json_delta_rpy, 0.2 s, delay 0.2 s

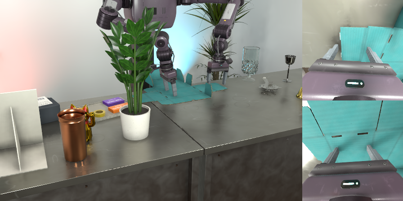R 454 -57 16, 0 18 -98, -100 0 0, 89. L 455 222 24, -1 -6 -100, -1 -100 6, 90. Base. Camera 1971 -788 603, -87 35 -36, 38 92 -1

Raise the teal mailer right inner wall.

{"left": {"position": {"x": -0.7, "y": -0.5, "z": -0.9}}}
